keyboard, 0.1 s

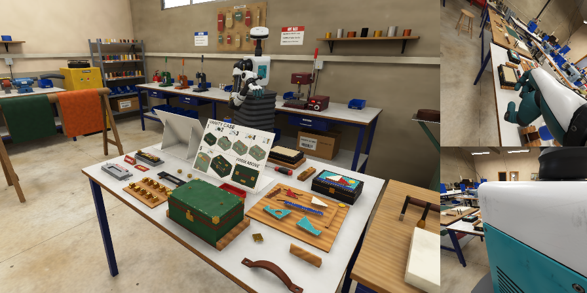R 285 349 1751, 18 96 -21, 36 -26 -90, 16, tips 17 25 106, 17 69 107, 6 44 74, -10 40 66, -21 39 60. Base. Camera 1457, 0 37 93, 100 0 0

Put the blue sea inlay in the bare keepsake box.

B 6 4 -0.5
